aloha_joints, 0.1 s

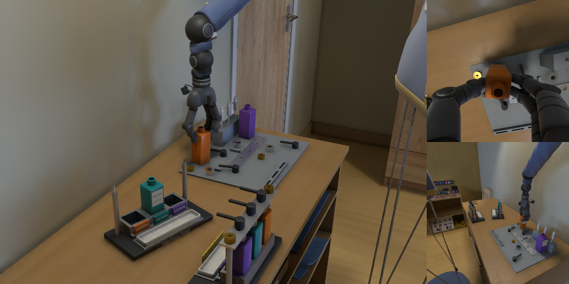R joints 92 61 -123 102 -59 -6 -94, 665 -487 115, 1 0 -100, -73 -69 -1, 41, tips 0 -32 176, 15 32 178, -15 32 178. Torso joints 886. Base. Camera 705 1090 841, -5 -90 -43, -100 5 1
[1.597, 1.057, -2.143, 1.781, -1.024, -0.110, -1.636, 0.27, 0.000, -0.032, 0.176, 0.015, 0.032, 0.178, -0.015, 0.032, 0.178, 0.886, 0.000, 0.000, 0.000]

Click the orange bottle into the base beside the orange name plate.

[1.625, 1.066, -2.138, 1.800, -1.052, -0.100, -1.596, 0.17, 0.000, 0.001, 0.162, 0.015, 0.006, 0.169, -0.015, 0.006, 0.169, 0.886, 0.000, 0.000, 0.000]
